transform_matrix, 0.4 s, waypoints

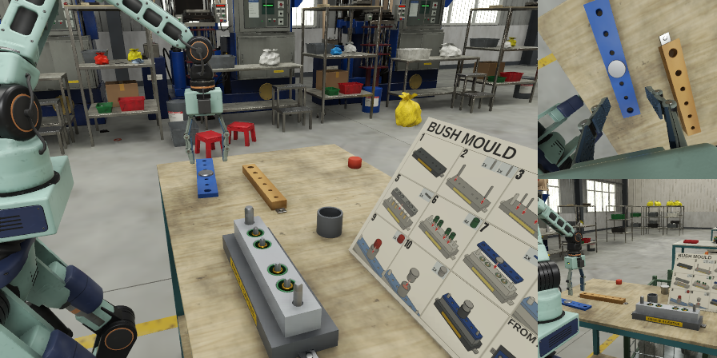R 449 163 91, 1 0 -100, 99 -15 1, 78. Base. Camera 289 -852 431, 29 88 -38, 95 -32 -1
matrix: 0.150 0.989 0.007 0.449 0.989 -0.150 0.004 0.163 0.005 0.006 -1.000 0.091; gripper: 0.078
base: 0.000 0.000 0.000

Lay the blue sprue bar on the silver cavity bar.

matrix: 0.136 0.991 0.006 0.447 0.991 -0.136 0.009 0.223 0.009 0.004 -1.000 0.075
